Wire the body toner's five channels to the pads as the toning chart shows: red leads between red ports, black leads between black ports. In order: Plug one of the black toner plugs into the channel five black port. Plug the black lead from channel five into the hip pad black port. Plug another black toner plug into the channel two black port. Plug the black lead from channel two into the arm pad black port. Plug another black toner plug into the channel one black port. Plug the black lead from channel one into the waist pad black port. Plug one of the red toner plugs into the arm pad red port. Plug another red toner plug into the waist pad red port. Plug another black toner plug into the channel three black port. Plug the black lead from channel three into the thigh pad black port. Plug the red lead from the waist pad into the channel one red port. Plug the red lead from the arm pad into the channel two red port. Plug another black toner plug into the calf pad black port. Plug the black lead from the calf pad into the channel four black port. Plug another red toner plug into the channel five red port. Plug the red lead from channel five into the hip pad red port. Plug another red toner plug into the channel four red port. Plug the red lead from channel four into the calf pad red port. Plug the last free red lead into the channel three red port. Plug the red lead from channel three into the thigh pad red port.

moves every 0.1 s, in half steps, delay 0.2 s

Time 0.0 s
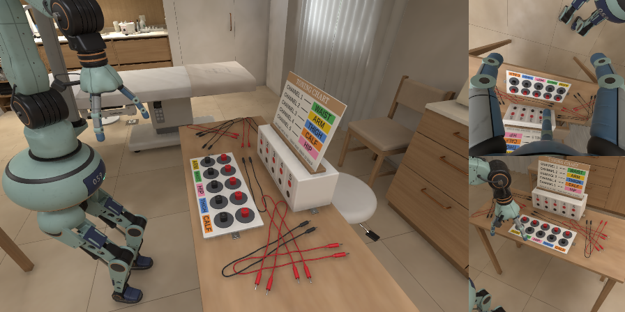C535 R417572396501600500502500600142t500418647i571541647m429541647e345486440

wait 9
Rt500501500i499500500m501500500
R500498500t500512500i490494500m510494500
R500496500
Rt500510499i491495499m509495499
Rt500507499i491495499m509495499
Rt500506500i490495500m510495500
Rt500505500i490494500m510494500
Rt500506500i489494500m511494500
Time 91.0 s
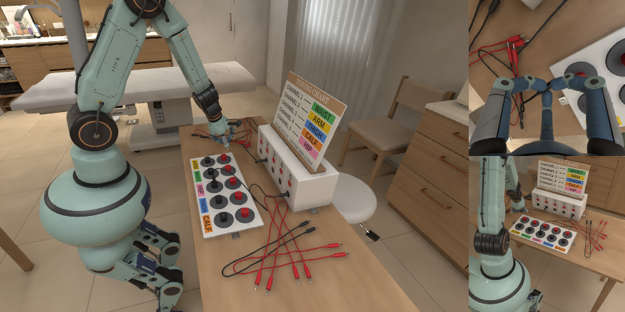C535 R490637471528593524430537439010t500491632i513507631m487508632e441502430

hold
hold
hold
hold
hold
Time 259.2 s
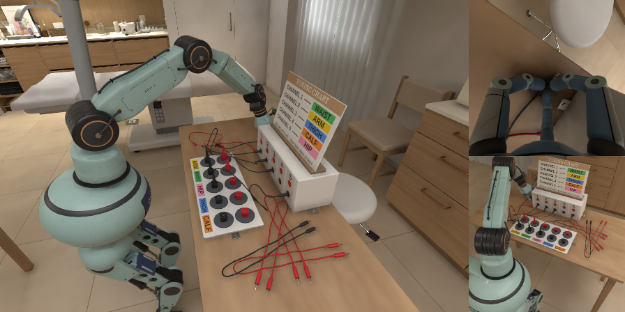C535 R541652496535593492525482405009t500488632i511506629m490508632e464542456

R478450501
R478454501m502495498
R488474502m502495497
R496492500
hold
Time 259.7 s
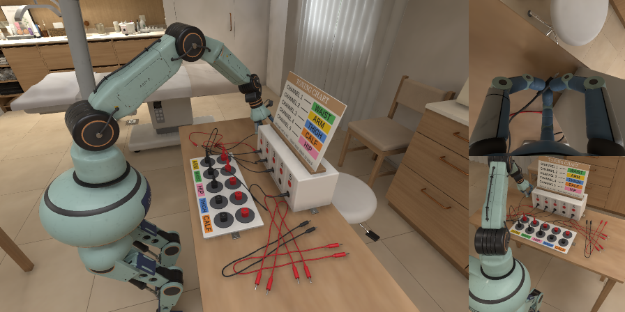C535 R536640496535593492525482405010t500488633i512507630m489507632e460533454

hold
R470460493500496502500
R438422486500492504500
R427408475504494504500
R429412467508500506500t500504497i499499500m504495497
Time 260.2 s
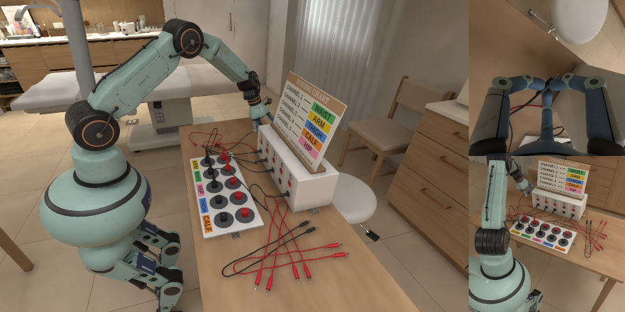C535 R531634496535594493528482406010t500488632i512507630m489507632e455523451

R434418450510512508500i499498499m505495496
R438430432514522511500i498498499
R447446418519534515500
R457458410523546517500t500505496i499500500m505494496
R465470407523554517500i500500501
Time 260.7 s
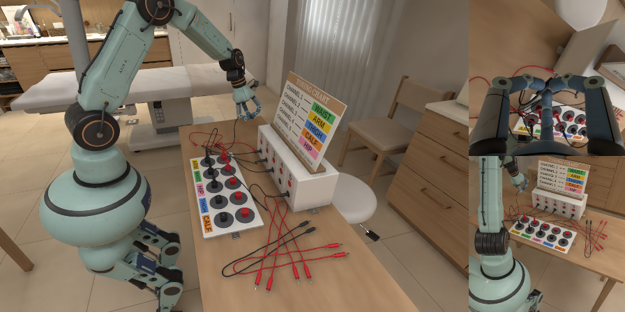C535 R513612483529596500519494402009t500488632i511506630m489507632e439502433

R469478407523556517500
R474484405521554519500
R474488401521552521500
R472494395523550521500
R470500389525548523500
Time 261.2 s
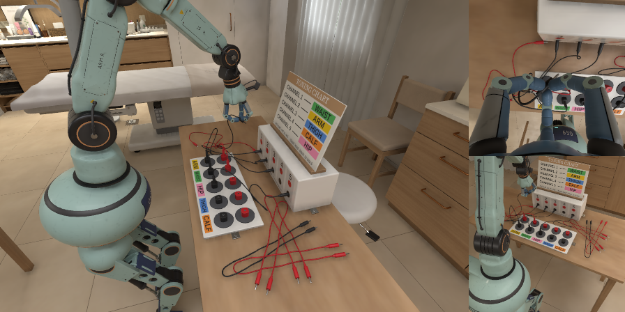C535 R503605454515598513465518408009t500488632i511506630m489507632e429493417

R468506387527548521500t500503497i503501501m503495497
R468512387527546519500t500504497i502501501
R466520389529548517500m504494496
R464528395530548513500m504495497
R464536399532548511500t500505496m504495496
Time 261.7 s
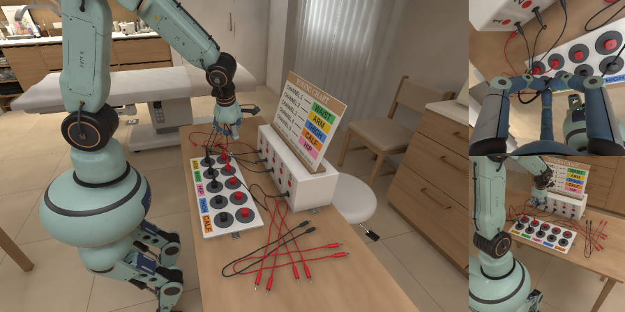C535 R493607424508593535425529441010t500488632i513506630m489506632e424490407

R466548405532548509500t500504497m503495497
R471568421528542509500i501500501m503496497
R476586437524534511500
R487586462518522513500t500505496i500499500m504495496
R495574484510510510500i499499500m505494496
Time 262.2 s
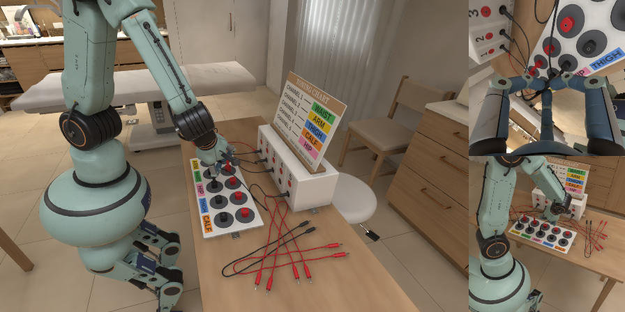C535 R486620402519582554407533482011t500488632i513506631m489507632e438497391

R498548496504502506500
R500524498502500504500
R500508500500500502500t500504497i500500501m504495497
R500502500i502501501m503496497
hold
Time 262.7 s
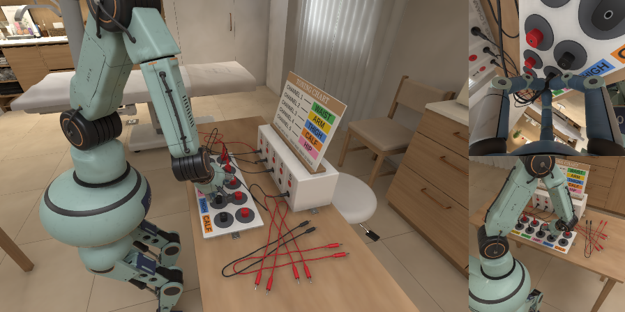C535 R485634398517579559404527491010t500488632i512506630m489506632e449505383

Ri501501501
hold
R500502498
R506506488
R513512478
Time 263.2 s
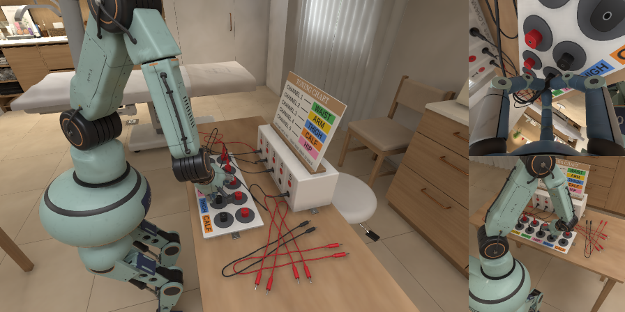C535 R485635398517579559404527491011t500488632i513506631m489507632e449505383

R506516488
R498516506
R493514516
R493512514
R498508504
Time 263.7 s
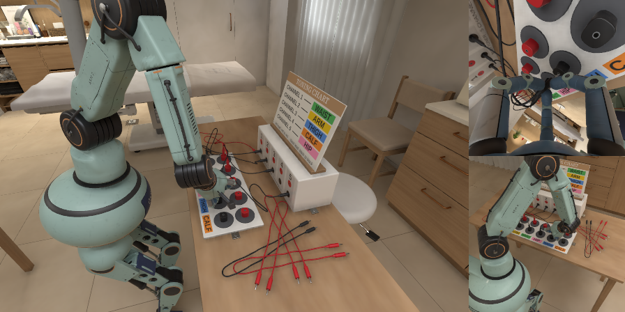C535 R486638396517579559404527491011t500488632i513506631m488507632e452508381

R500504498498500500500
R500502494494498500500i499500500
R498500492492496500500i499500500m503496498
R498500490490496500500i498500498m504496497
R500500490488496500500i497500498m505496497
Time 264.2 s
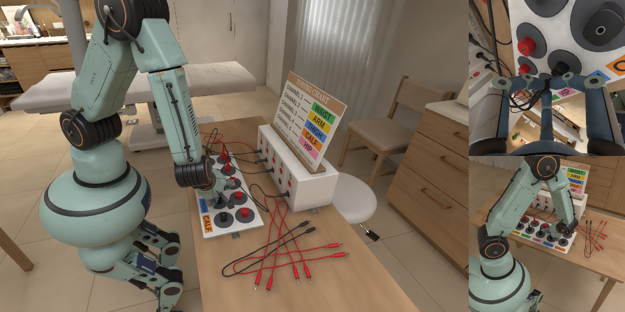C535 R485639397516581557404527489011t500487632i513506631m488506632e451508382

R500502490488496500500t500505497
R498504488490496500500i498499499m505495497
R498506490494496500500
R498506492
R500506498
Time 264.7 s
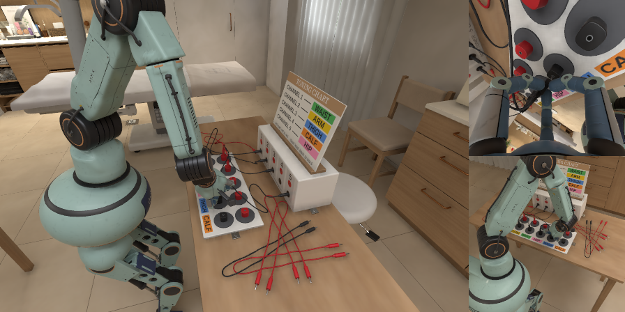C535 R485640394515586550405526483009t500487632i510506629m488506633e450506384

hold
R500504502
hold
hold
hold
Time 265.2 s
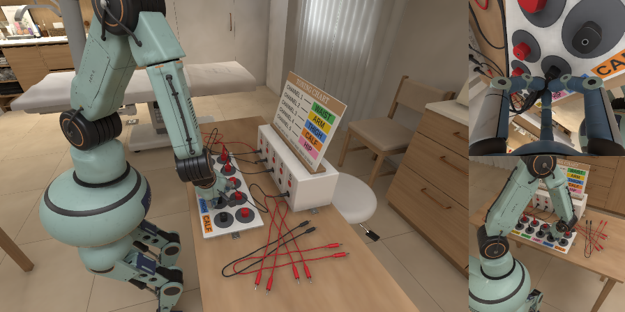C535 R485640394515586549405526482009t500487632i510506629m488506633e450506384

R500510500t500507495i497499498m508494494
R500518500t500508495i495497497
Rt500503498i499499499m503498498
R500508500t500498501i503502502m498500501
R500506500t500496501i506503502m496501501
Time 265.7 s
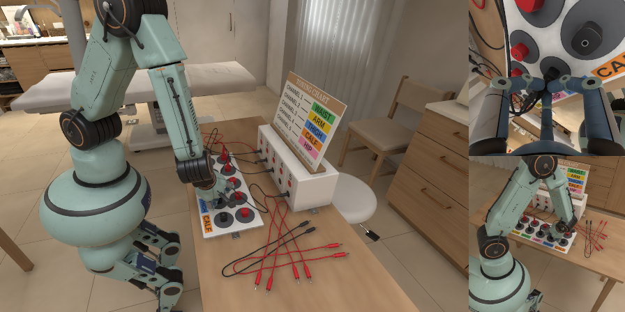C535 R485642394514586550405526482006t500488632i507504627m489507632e452507383

Ri503502502
Ri501501500
R500496500
R502480504t500499500i502501501
R504466508i503501503m500501500
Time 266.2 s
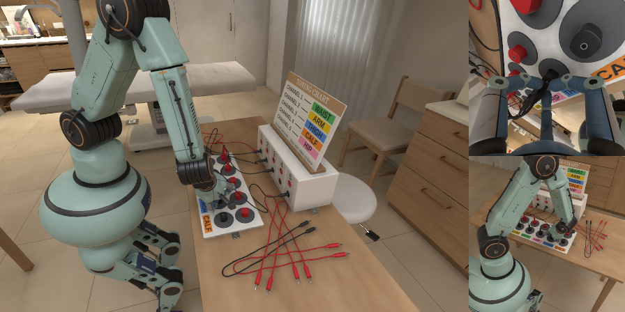C535 R485643394514586549405526482014t500484632i511507629m485508633e452508383

R502470506t500499500i503502503
R500484502500500502500i502501502
hold
hold
Ri501501501
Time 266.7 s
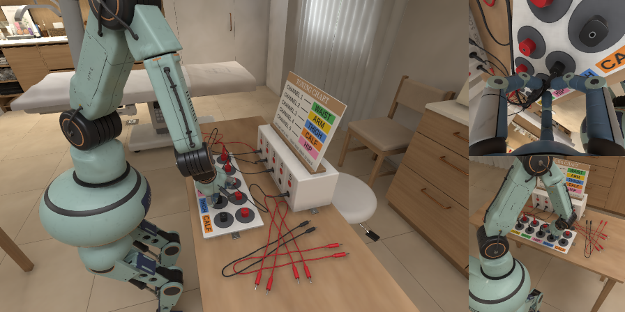C535 R485637395514586549405525482018t500483632i514508632m485509633e448504386

Rt500505500i497498501m504498500
hold
Rt500505500i496497500m504497500
Rt500504500i495497500m504497500
Rt500504500i495497500m504497500
